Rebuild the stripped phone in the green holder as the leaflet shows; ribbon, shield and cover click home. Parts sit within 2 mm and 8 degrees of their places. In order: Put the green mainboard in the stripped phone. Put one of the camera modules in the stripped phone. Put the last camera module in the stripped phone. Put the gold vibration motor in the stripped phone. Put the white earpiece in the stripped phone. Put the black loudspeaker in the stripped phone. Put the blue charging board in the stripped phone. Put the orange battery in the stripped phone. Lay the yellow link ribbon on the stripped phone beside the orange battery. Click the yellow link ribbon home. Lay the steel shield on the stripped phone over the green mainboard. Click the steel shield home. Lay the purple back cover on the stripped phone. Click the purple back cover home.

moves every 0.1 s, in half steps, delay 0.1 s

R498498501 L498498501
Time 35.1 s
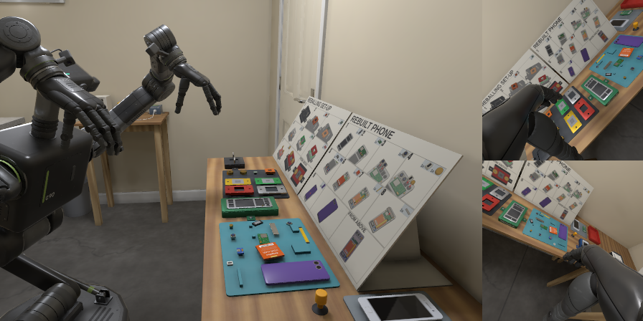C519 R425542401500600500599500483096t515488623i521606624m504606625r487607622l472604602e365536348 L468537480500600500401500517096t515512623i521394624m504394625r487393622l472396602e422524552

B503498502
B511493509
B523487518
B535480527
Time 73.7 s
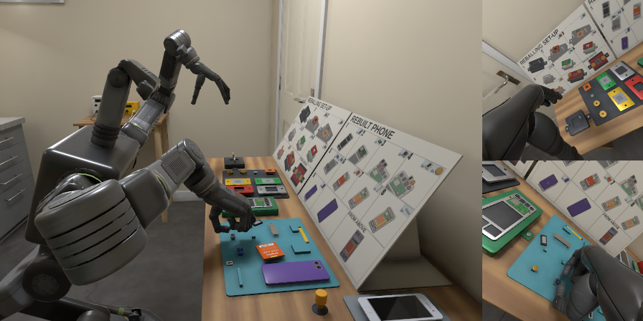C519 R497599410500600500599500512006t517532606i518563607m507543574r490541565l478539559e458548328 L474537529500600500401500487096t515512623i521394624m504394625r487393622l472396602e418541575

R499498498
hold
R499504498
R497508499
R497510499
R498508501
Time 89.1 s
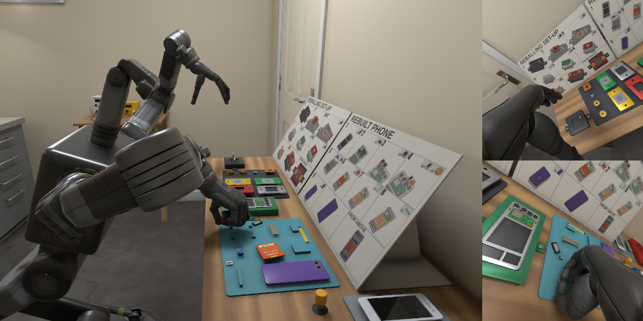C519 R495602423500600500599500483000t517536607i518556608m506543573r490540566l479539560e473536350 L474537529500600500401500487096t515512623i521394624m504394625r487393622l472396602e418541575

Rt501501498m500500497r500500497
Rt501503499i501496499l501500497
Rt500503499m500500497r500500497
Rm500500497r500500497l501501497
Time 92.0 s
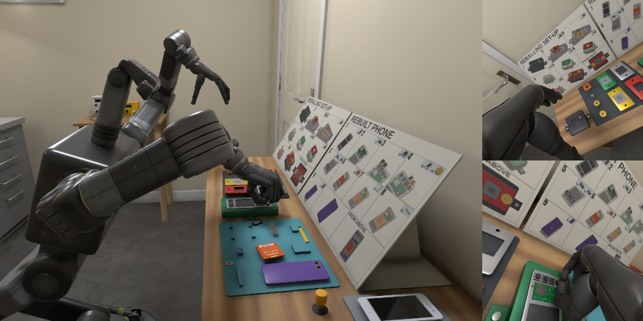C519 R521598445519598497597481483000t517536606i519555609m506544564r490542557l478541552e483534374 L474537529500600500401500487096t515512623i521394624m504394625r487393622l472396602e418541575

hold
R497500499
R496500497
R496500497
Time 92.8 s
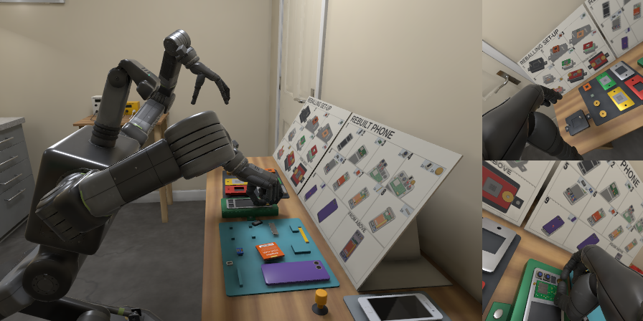C519 R520599446517598497597482483000t517536606i519555609m506544564r490542557l478541552e483535374 L474537529500600500401500487096t515512623i521394624m504394625r487393622l472396602e418541575

R501500497503500519500
R501500497504500525500
R501500497504500520500i501495496
hold
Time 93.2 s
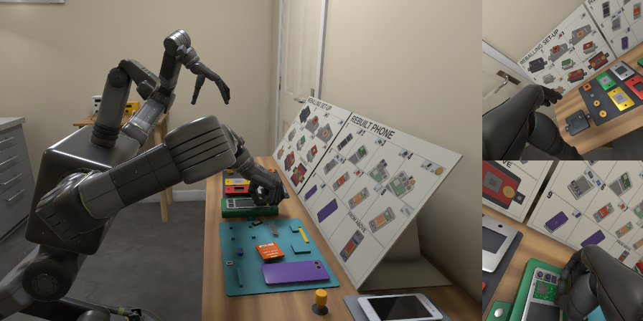C519 R520600446504600499598495483000t517536606i519555609m506544564r490542557l478541552e484537372 L474537529500600500401500487096t515512623i521394624m504394625r487393622l472396602e418541575

hold
hold
Rt500502499i500497498
Rt500501500i500499500
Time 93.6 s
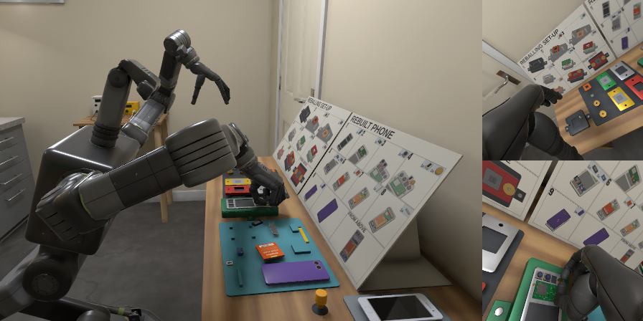C519 R520600446500600500599500483000t517536606i519555608m506544564r490542557l478541552e484537372 L474537529500600500401500487096t515512623i521394624m504394625r487393622l472396602e418541575

R499498498t500499500i500501500
Rt500498500i500502500
Rt500497500i500503500
Rt500496500i499503500
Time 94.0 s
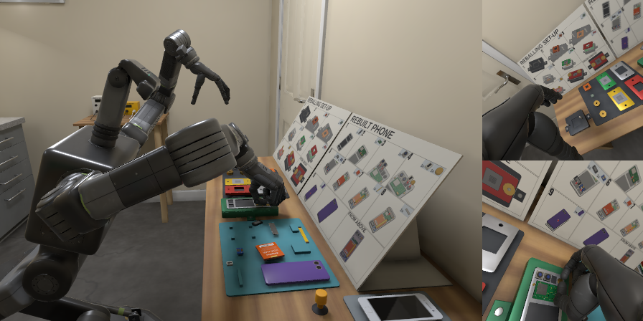C519 R520600446500600500599500483000t517535606i519556608m506544564r490542557l478541552e484537372 L474537529500600500401500487096t515512623i521394624m504394625r487393622l472396602e418541575

Rt500494501i499504500
Rt500495500
Rt500497500
hold
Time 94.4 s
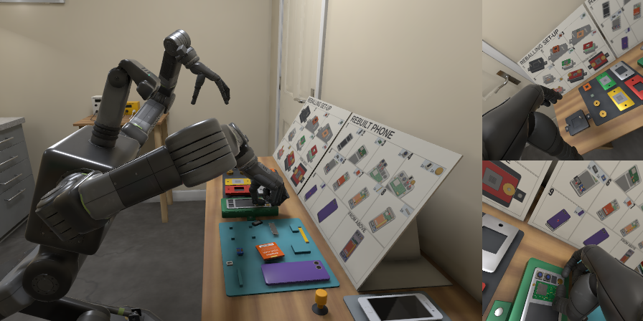C519 R520600446500600500599500483007t517530606i518560608m506544564r490542557l478541552e484537372 L474537529500600500401500487096t515512623i521394624m504394625r487393622l472396602e418541575

hold
R499496498t500501500
R498490496
R498478496i500501500m500500501r500500501l500500501
R493468488500498500500t500502500i500502500m500499505r500499504l500499504
R485464469500496500500m500500506l500499503e480484468
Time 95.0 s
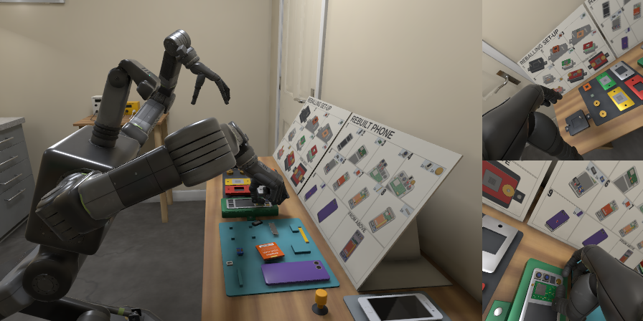C519 R520598445500600500599500483008t517530606i518561608m506544565r490542557l478541552e484537372 L474537529500600500401500487096t515512623i521394624m504394625r487393622l472396602e418541575

R475468445500492500500m500500506e469486439
R465480423500486500500m500500505r500500502l500500502
R459492408500484500500r500500502
R457498400500482500500m500500502
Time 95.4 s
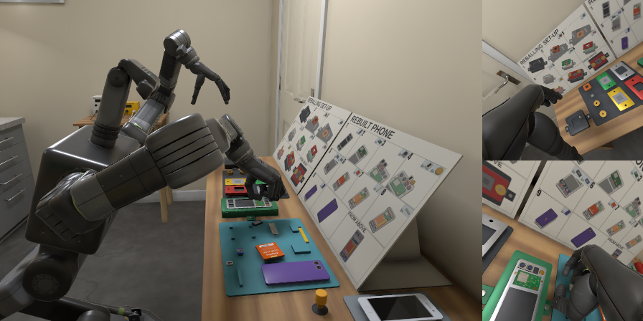C519 R516592436500600500599500488007t517532606i518563608m506544571r490541561l478540556e478534361 L474537529500600500401500488096t515512623i521394624m504394625r487393622l472396602e418540575

R457498400500482500500m500500501r500500502l501500502
R455498401501482502500m500500501r500500502
R455498401501484502500r500500502e418550399
R455500401500484500500r500500502e409558404
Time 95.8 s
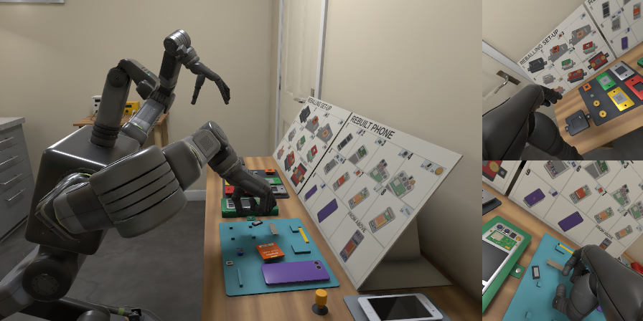C519 R508592416500600500600500501006t517532606i518563608m506543574r490541564l478540558e466542338 L474537529500600500401500487096t515512623i521394624m504394625r487393622l472396602e418541575

R455500401498482501500l500499501e407574414
R456500403498482501500r500499501e404584425
R460508410498484501500
R469524430500488500500
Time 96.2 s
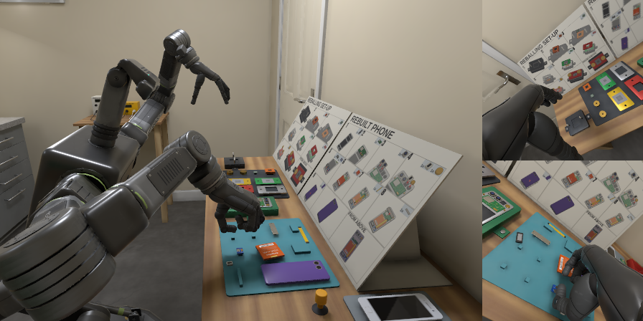C519 R500593396500600500599500513006t517532606i518563608m506543574r490541566l478539559e447556319 L474537529500600500401500487096t515512623i521394624m504394625r487393622l472396602e418541575

R478538455500492500500
R488538479
R496528493
hold
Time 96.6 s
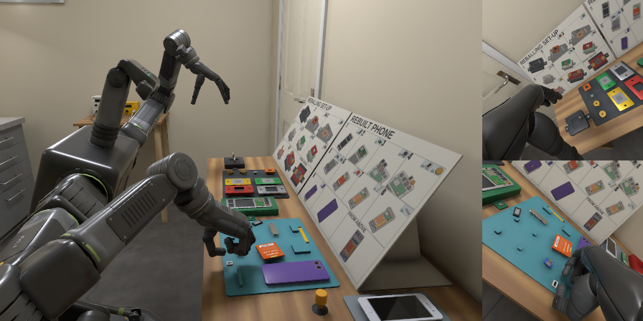C519 R495599386500600500598500519006t517532606i518563608m506543574r490540566l478539559e434568313 L474537529500600500401500487096t515512623i521394624m504394625r487393622l472396602e418541575

R498502501
hold
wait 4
R501498502
hold
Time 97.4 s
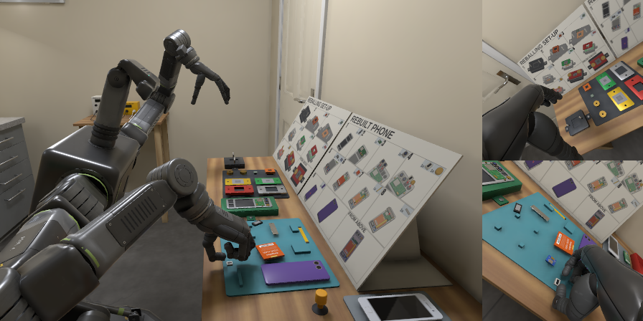C519 R495601386500600500598500519006t517532606i518563608m506543574r490540566l478539559e434568313 L474537529500600500401500487096t515512623i521394624m504394625r487393622l472396602e418541575

R498498501
hold
hold
hold
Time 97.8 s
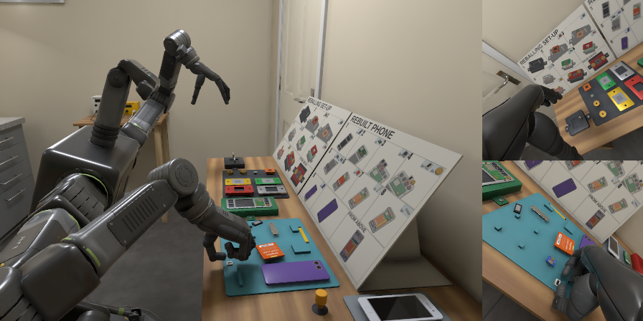C519 R496601386500600500598500519006t517532606i518563608m506543574r490540566l478539559e434568313 L474537529500600500401500487096t515512623i521394624m504394625r487393622l472396602e418541575

R498502501
R497506499500498500500
R496510500
R497510499
R498510501
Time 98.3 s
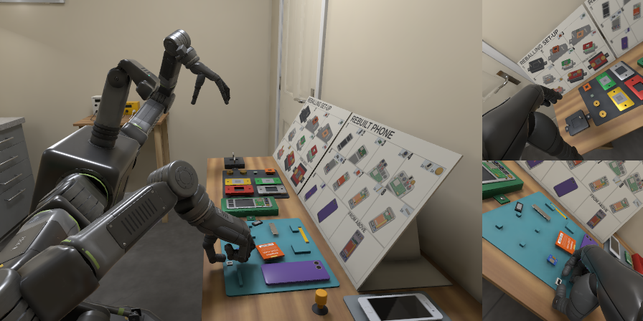C519 R495602386500600500598500519006t517532606i518563608m506543574r490540566l478539559e434569313 L474537529500600500401500487096t515512623i521394624m504394625r487393622l472396602e418541575

R500508500
hold
R497500499
hold
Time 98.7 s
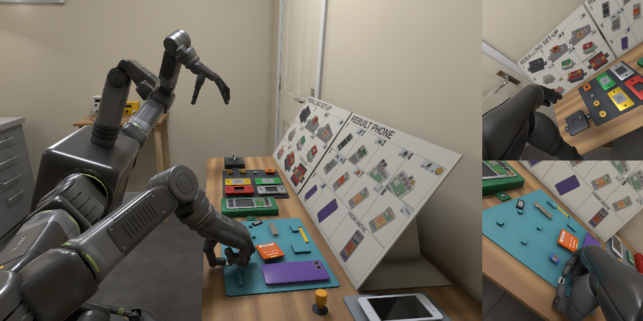C519 R495604386500600500598500519006t517532606i518563608m506543574r490540566l478539559e433569313 L474537529500600500401500487096t515512623i521394624m504394625r487393622l472396602e418541575

hold
hold
Rt500503501i500496500
Rt500505501i500495500
Rt500504500i500495500
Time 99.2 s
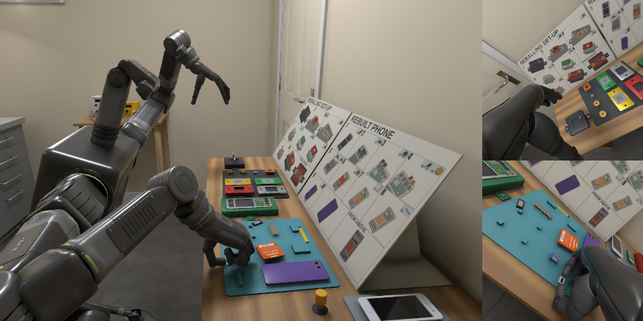C519 R495604386500600500598500519004t517533607i518561608m506543574r490540566l478539559e433569312 L474537529500600500401500487096t515512623i521394624m504394625r487393622l472396602e418541575

Rt500503500i501494500
Rt500497499i500499499
Rt501500499i501497498m500500499r500500499l501500499
Rt501502497i501497497m500500497r500500497l501500497
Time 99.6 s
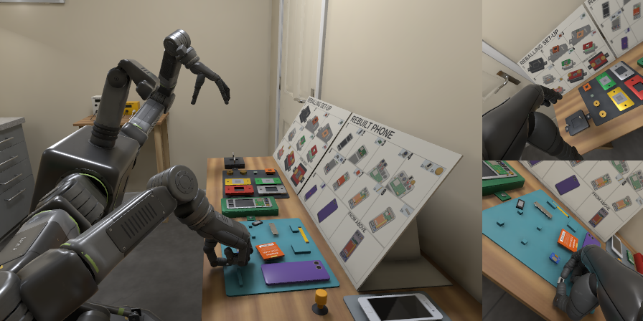C519 R495604386500600500598500519001t517534607i518557608m506543574r490540566l478539559e433569312 L474537529500600500401500487096t515512623i521394624m504394625r487393622l472396602e418541575

Rt501504498i501496498
Rm500500497r500500497
Rt500503499m500500497r500500497l500500498
Rm500500497l500501498
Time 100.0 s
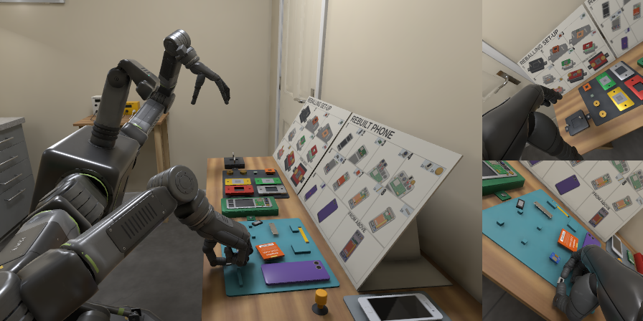C519 R495604386500600500598500519001t518534606i519557608m506543571r490540563l479539556e433569312 L474537529500600500401500487096t515512623i521394624m504394625r487393622l472396602e418541575

Rm500500497r500500497l501501498
R498490501m500500497l500501498
R498476501
R503458510m500501498r500501498l500501498
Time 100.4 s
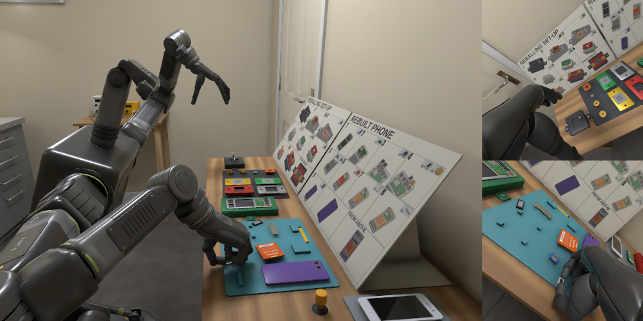C519 R495603386500600500598500519001t518534606i519557608m506544567r490540560l479540554e433569313 L474537529500600500401500487096t515512623i521394624m504394625r487393622l472396602e418541575

R508442523499502498500
R518446549495504496500
R531462577493504492500t500504498m500500499r499501499e592422548
R539482597493504492500e604412566
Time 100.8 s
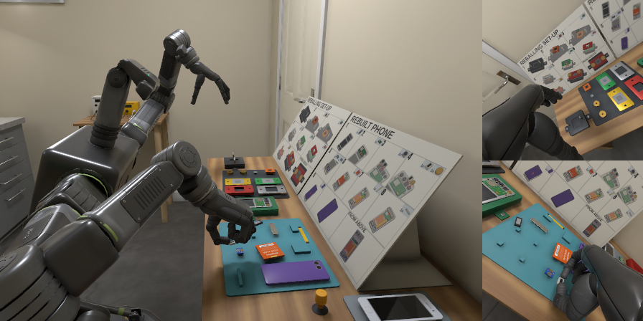C519 R498594393502600498598498518002t518534606i519557607m506544565r490541558l479541552e441563315 L474537529500600500401500487096t515512623i521394624m504394625r487393622l472396602e418541575

R540492603493506492500
R541498605494506489500
R540500601494506489500
R540498603494506489500
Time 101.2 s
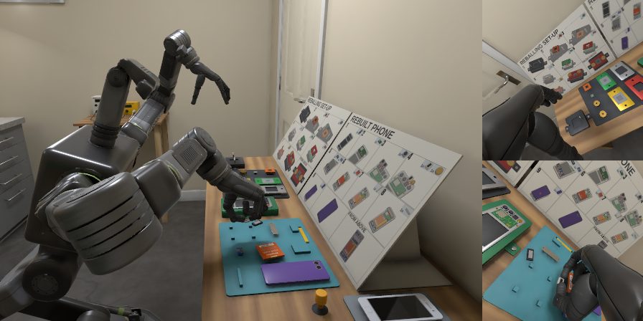C519 R507593413508599494599493514002t518534606i519557608m506544565r490541558l479541552e462547331 L474537529500600500401500487096t515512623i521394624m504394625r487393622l472396602e418540575

R540496601492506490500e576456618
R540498601492506490500e565464619
R541498601492508490500e555470621
R536504592495506491500
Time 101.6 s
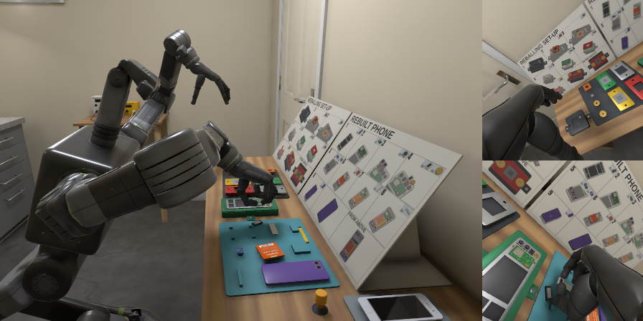C519 R515593434513598488599488510002t518534606i519557608m506544565r490541558l479541552e477538355 L474537529500600500401500487096t515512623i521394624m504394625r487393622l472396602e418541575

R532510579495506491500
R521520555
R511526528
R503520505
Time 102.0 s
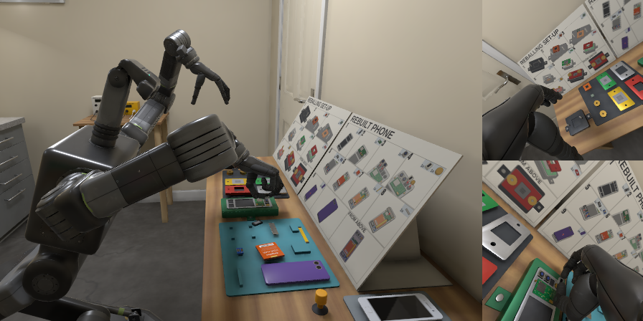C519 R521595449517597484598484507002t518534606i519557608m506544565r490541558l479541552e484536375 L474537530500600500401500487096t515512623i521394624m504394625r487393622l472396602e418541575

R499510498
hold
hold
hold
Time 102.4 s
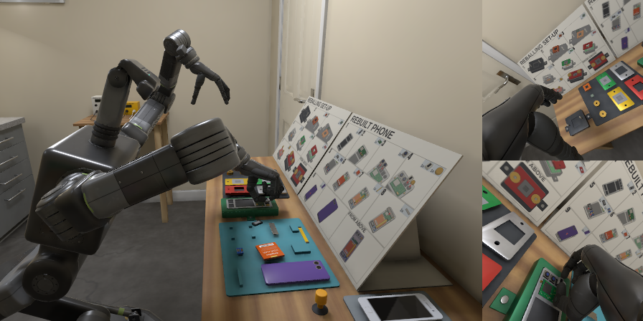C519 R521598449517597485598484507002t518534606i519557608m506544565r490541558l479541552e485538376 L474537529500600500401500487096t515512623i521394624m504394625r487393622l472396602e418540575

R499498498502498499500
R498500496504496500500
R498502496
R498506496
